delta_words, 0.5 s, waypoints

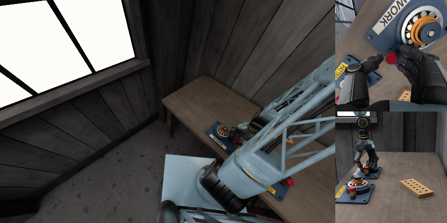R 491 754 300, 1 100 0, 11 0 99, 40, tips 0 -33 176, 30 30 178, 0 30 178, -30 30 178. Base. Camera 1690, 0 81 58, 100 0 0

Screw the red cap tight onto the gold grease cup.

R away 1 ccw 62 close 1t500500500i500500500m500500500r500499500 B500500500
